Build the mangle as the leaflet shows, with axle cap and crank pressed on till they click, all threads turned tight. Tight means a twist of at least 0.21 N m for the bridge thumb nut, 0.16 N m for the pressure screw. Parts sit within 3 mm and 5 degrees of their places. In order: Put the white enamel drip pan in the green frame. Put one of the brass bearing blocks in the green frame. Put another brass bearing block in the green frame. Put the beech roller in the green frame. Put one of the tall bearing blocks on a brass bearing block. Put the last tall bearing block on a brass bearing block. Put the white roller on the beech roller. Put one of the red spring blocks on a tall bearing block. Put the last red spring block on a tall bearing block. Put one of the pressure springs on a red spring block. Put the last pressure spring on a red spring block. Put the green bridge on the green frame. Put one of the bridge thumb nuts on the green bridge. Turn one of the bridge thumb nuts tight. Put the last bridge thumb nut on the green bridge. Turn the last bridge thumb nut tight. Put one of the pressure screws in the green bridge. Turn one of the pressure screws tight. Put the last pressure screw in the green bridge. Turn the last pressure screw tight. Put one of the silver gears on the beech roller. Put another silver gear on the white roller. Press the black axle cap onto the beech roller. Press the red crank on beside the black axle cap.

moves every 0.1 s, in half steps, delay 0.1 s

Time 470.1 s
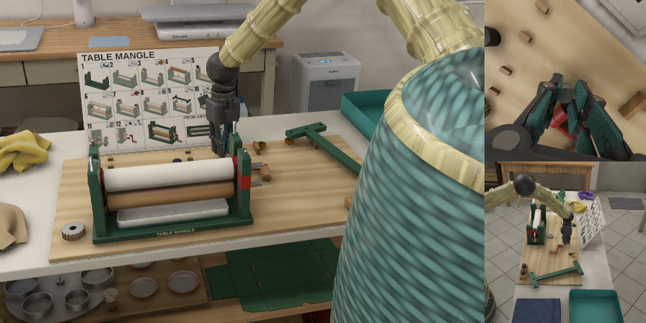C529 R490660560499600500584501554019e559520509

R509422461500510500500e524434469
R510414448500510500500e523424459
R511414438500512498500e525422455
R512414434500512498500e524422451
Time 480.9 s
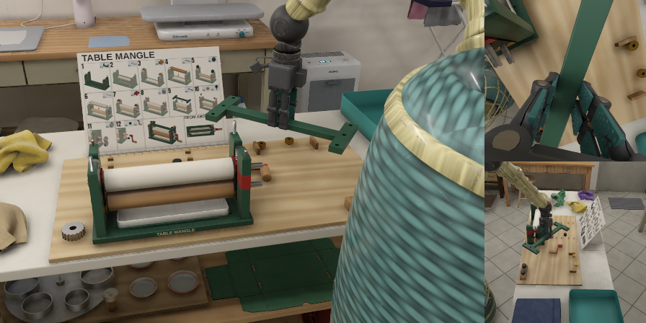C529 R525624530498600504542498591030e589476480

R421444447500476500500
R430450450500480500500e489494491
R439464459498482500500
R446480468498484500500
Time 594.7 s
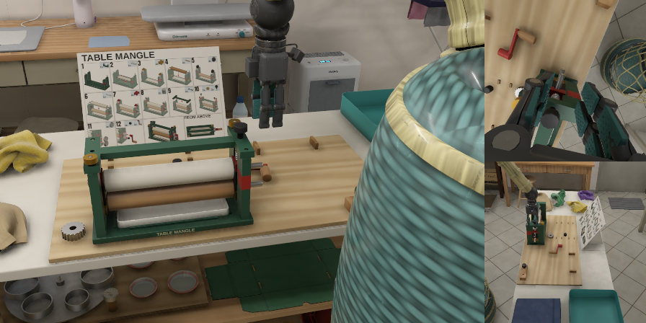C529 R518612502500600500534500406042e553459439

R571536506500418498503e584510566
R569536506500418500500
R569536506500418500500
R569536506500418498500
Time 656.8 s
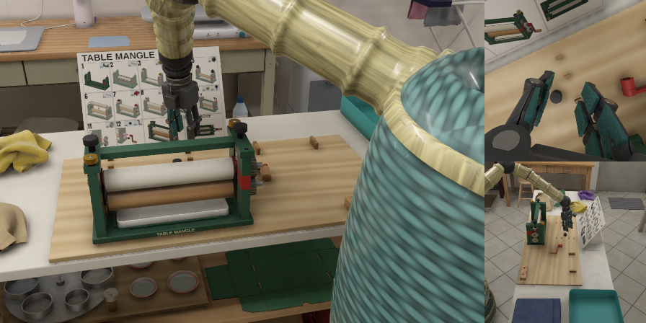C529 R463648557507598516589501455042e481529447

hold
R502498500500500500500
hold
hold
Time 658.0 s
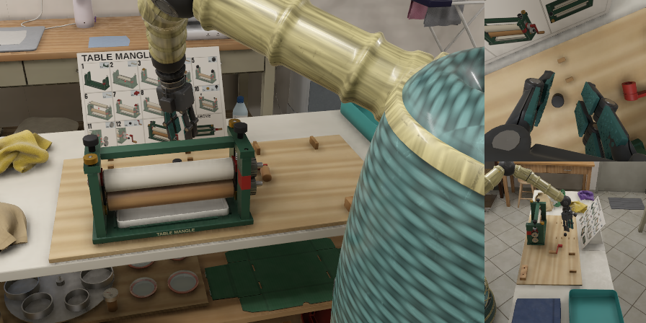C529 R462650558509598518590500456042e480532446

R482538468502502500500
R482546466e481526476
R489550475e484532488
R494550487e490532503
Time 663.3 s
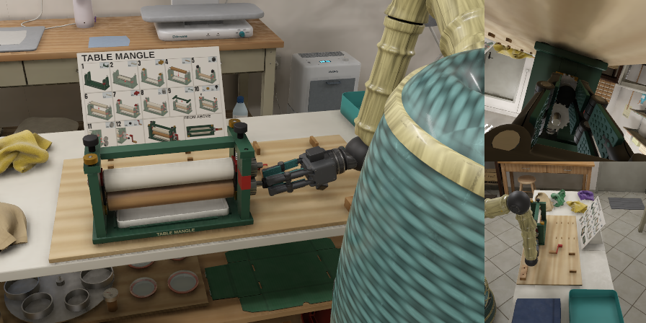C529 R521655505405521477523500403023e597524515

R483498496
R490498497
hold
hold
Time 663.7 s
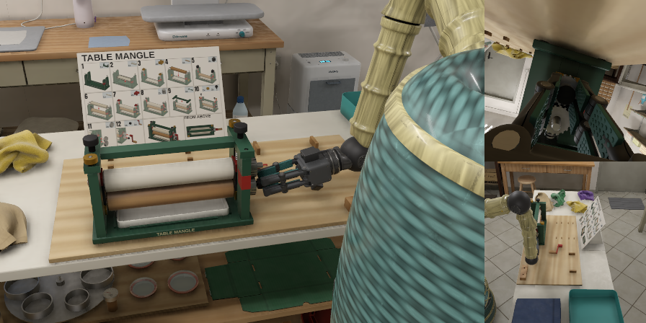C529 R519655505405521477523500403023e596525515

hold
R490500497
R481500494
R477500493
R477498493e488504501
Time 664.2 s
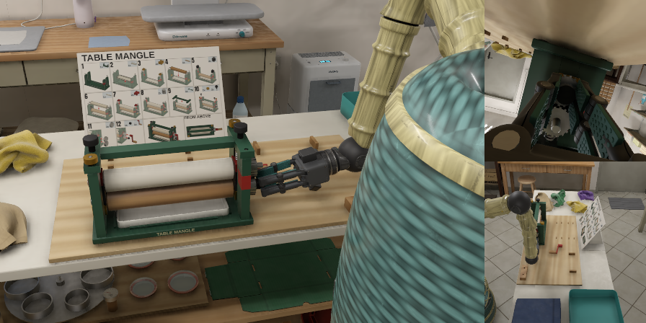C529 R517655504405521477523499403023e596525516

R481500494e488504501
hold
R481500494
hold
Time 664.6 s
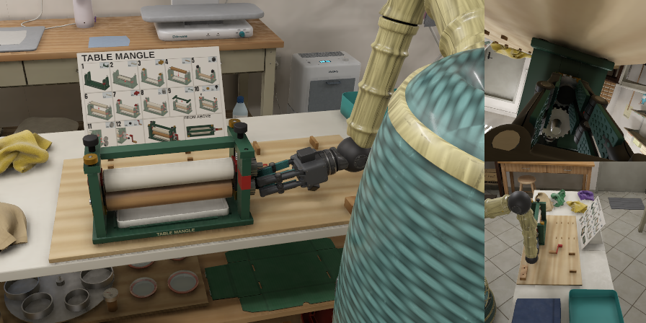C529 R516655504405521477523499403023e595525515

R483500494
R489500495
R500500498
R504500500
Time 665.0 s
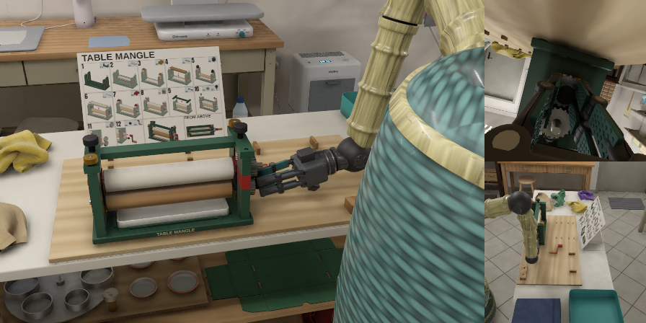C529 R516655504405521477523499403023e594524515

R506500499
hold
R506500503500500502500
hold
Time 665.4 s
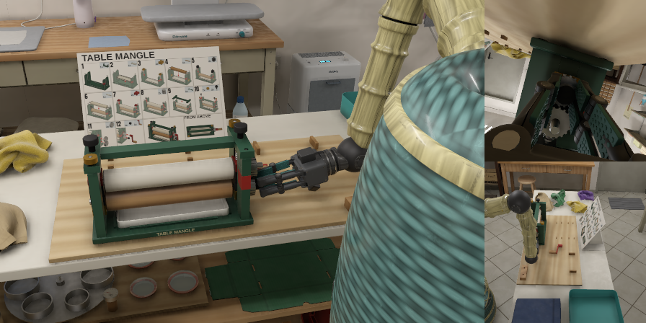C529 R516655504405521477523500403023e595525516

hold
hold
R500500498500500500512
hold
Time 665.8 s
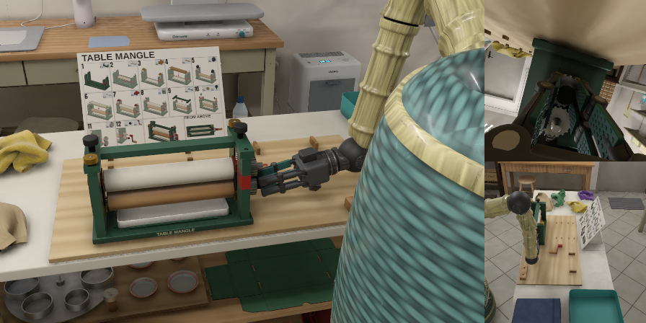C529 R517655504405520477523500403023e596525516

hold
hold
R502498498
R519492504
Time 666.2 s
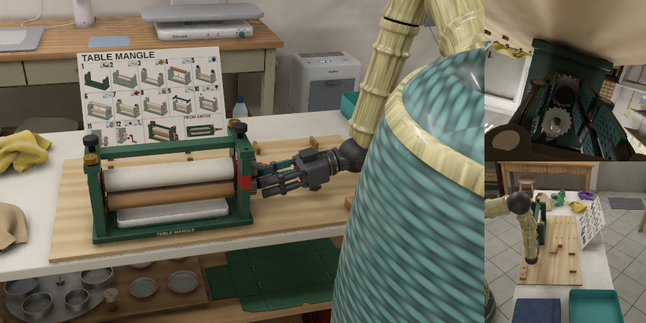C529 R517655504405520477523500403035e596525516

R533486508
R532474512
R518462512e494460483
R502448516
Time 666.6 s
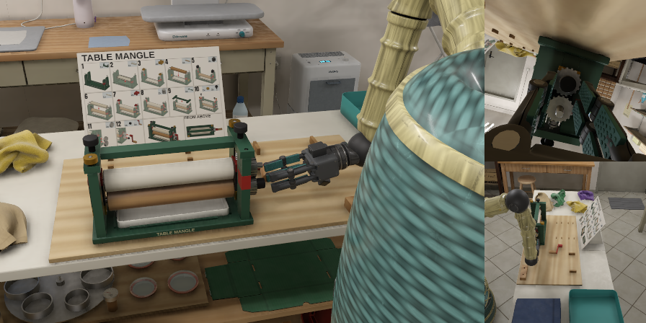C529 R523651507405520477523500403035e598522514

R492442519
R492450521501500494500
R495466523502500484500
R491482527505500475500
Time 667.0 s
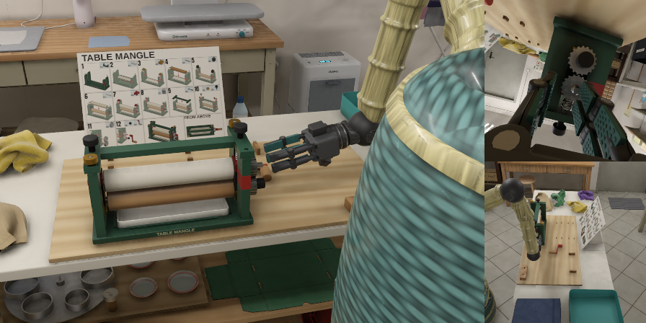C529 R523640511406524477523499403035e594510508

R490496531506502469504
R491504529504502469500e421456463
R493508527505502471505
R491512529504502467500
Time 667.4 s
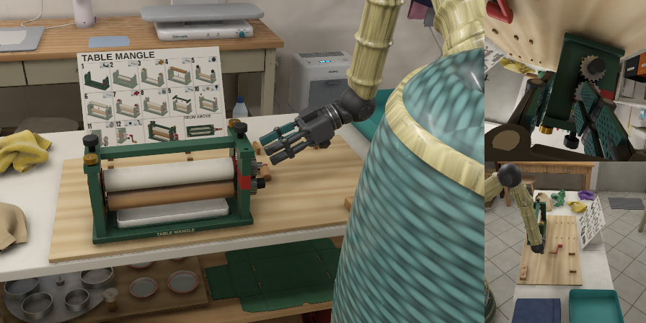C529 R521640518413545479522498403042e580498500

R490512535505502461505
R489514540507502457500
R489516540509504455500
R489516540509504455500e370496439
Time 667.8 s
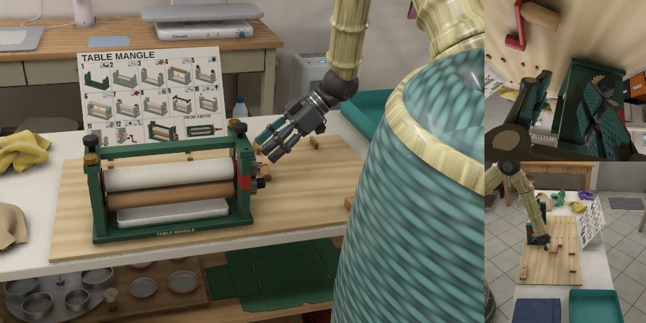C529 R519643526430569482520495402048e560493491

R491514539509504457500e365508436
R491516541509504457500
R491516541509504455500
R491516541509504455500
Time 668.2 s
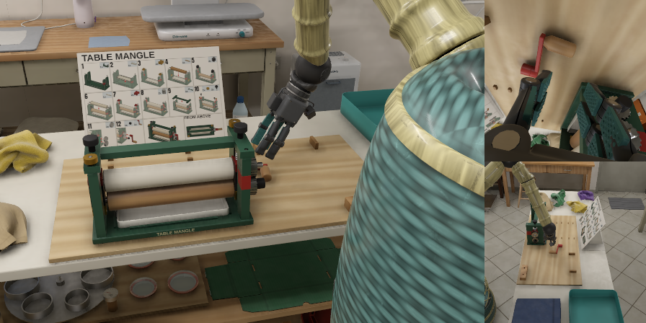C529 R517647535456589489515495401048e532494478

R491514539511504456500
R492514537511504458500
R492514537509504461500
R493512529508504469500
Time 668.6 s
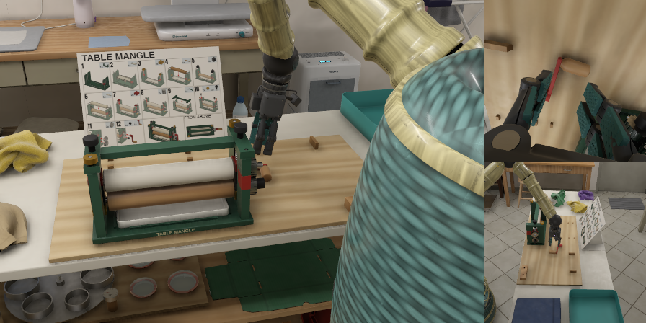C529 R515650544486599496511498401048e505506464

R496508519506502479500
R501502508503500490500
R502500502502500496500
Re493506495
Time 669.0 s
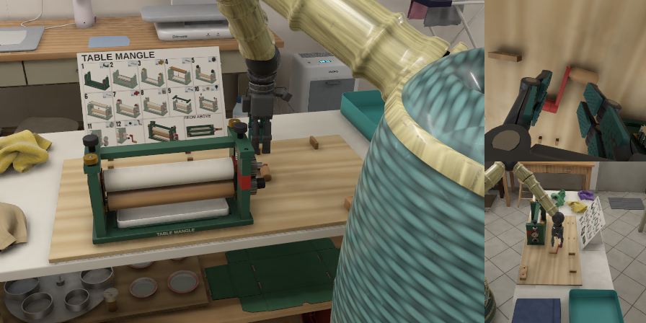C529 R514651547499600499510499401048e493516458

hold
hold
R486510498500500500477
R473524495
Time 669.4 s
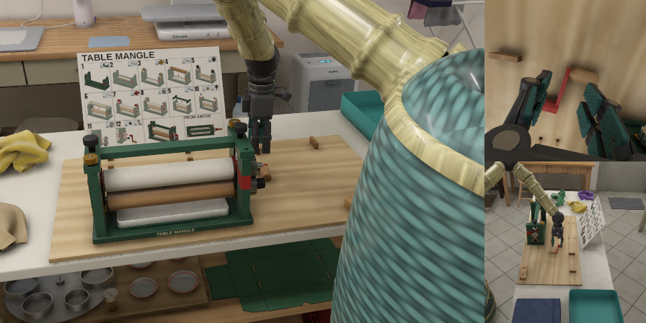C529 R514652547499600500510500400048e493517457

R469538496500502500500
R473544497
R486548498e489532511
R496548498e494532517
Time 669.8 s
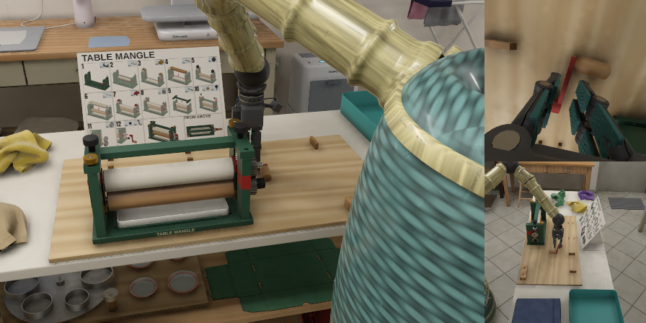C529 R508660547500600499509499400025e490522458

R498542500e498524514
R500532500e499518512
R502516500e498508504
hold
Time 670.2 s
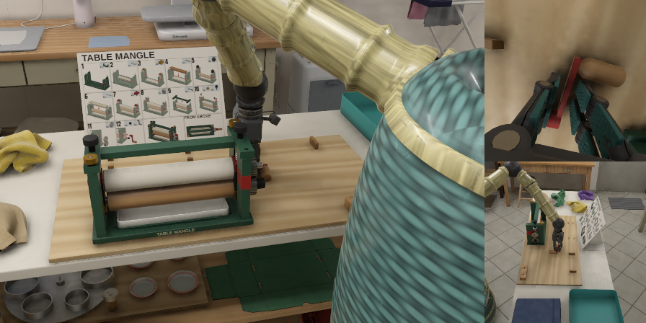C529 R508669547499600499509499400025e489528461

hold
R500498498500500500474
hold
hold
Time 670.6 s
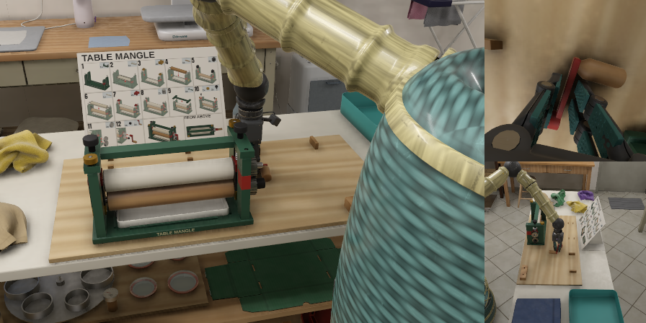C529 R508669547499600500509500400014e489529461

hold
hold
hold
R504482500500492500500
R510464497500480500500
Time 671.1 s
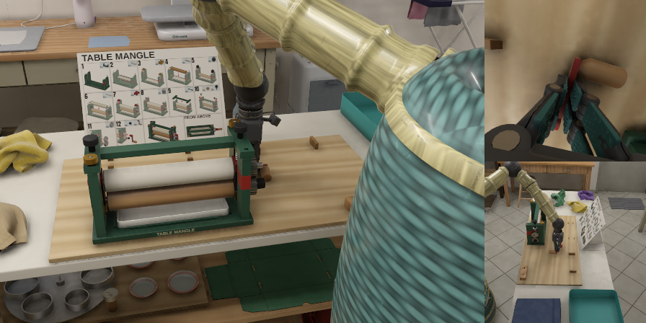C529 R508669547499600500510500400007e489529461

R525452491500458500500
R544450483500436500500
R555452475498424500500e554424510
R556456467498420498500
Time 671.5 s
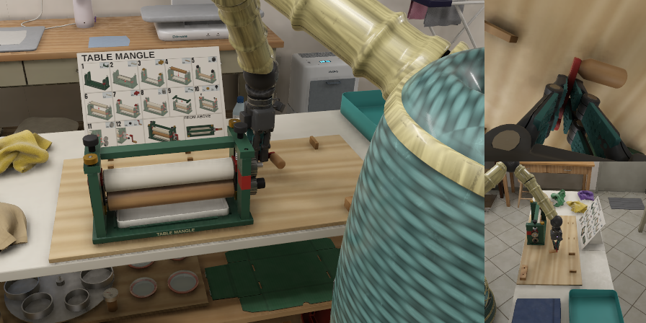C529 R515659544499600500545501411007e495517462

R551458456500420498500
R542458445500420498500
R529460436498420498500e559424485
R514462432498420498500e554430479
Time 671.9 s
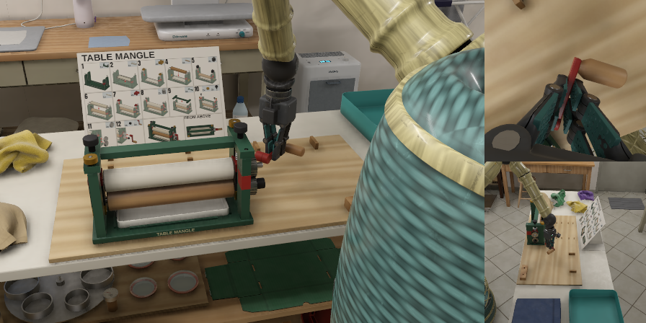C529 R525650534500600500588500453007e509499462

R500466432498422498500e549436472
R492470432498426500500e543446471
R489478445498440500500e531460474
R489484461498458498500e520474483
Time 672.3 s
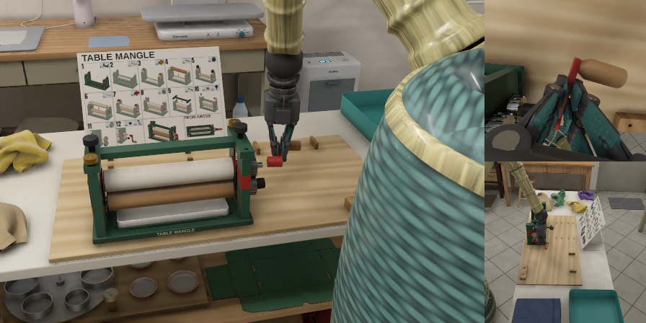C529 R525643519500600499600500509007e521485457

R492492481498478498500e509488491
R495496495500492500500e502496498
hold
hold
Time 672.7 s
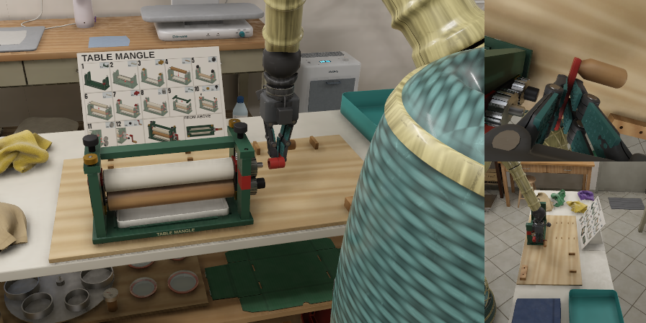C529 R524642516501600499597500524007e524481454

R485500496500502502500
R473502491
R471500491502502502500
R475498493
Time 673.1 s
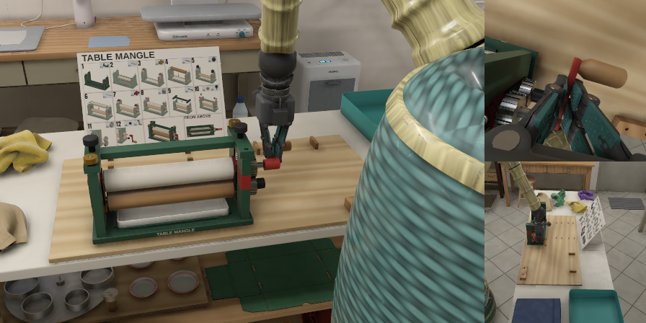C529 R520642515500600499597501523007e523481454

R485498494
hold
hold
R500500500
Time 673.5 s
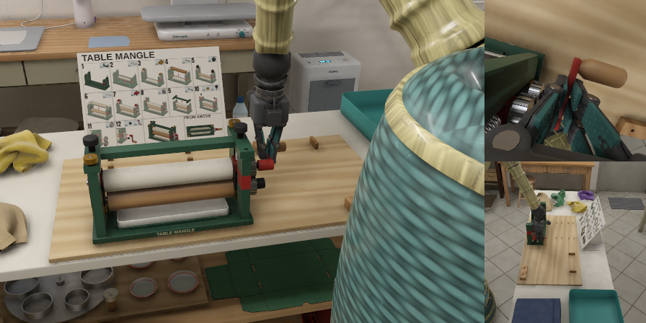C529 R518642514499600500598501522007e521481452

hold
R494500499
R487500495
R483498496
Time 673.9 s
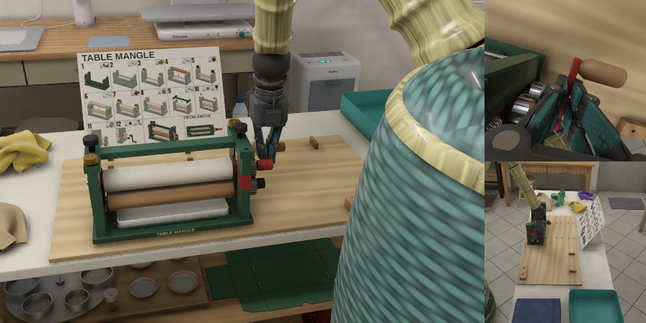C529 R517642514499600500598501522007e521481452

R485498496
R490500497
hold
R492500497
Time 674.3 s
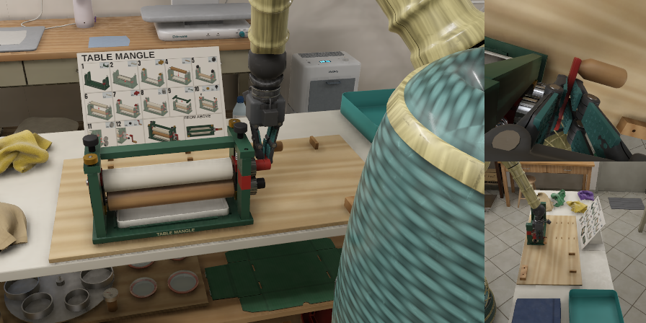C529 R516642514500600500597500523007e519482450

hold
hold
R498500498
R504500500
R506500501
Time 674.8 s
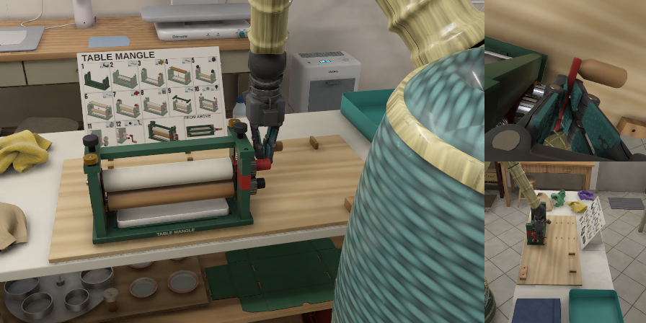C529 R516642514500600500597500523007e519482450

R508500501
hold
R506500501
hold
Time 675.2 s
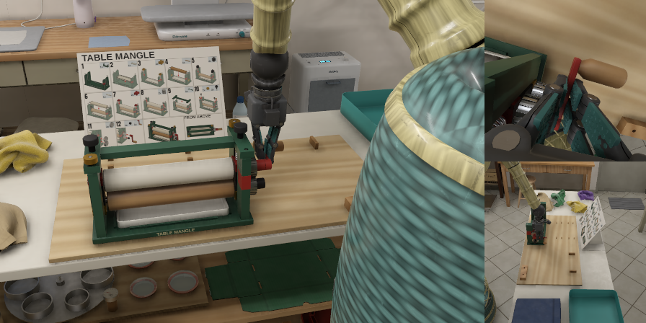C529 R516642514499600500597501522007e521481452

hold
R502502500500500500515
R500502500
hold
